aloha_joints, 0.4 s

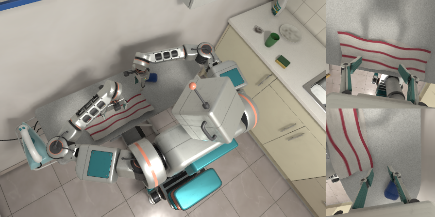R joints 99 4 -99 80 -113 100 -49, 535 34 945, 1 0 -100, 100 5 1, 50. L joints 75 51 -65 127 -141 134 27, 423 253 973, 0 0 -100, 6 -100 0, 121. Torso joints 287. Camera -42 426 2141, 28 -34 -90, -50 -85 17
[1.310, 0.892, -1.133, 2.213, -2.458, 2.339, 0.471, 0.84, 1.723, 0.062, -1.725, 1.392, -1.964, 1.747, -0.852, 0.35, 0.287]

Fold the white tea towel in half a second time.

[1.310, 0.892, -1.133, 2.213, -2.458, 2.338, 0.469, 0.84, 1.691, 0.073, -1.738, 1.410, -1.999, 1.700, -0.817, 0.35, 0.287]
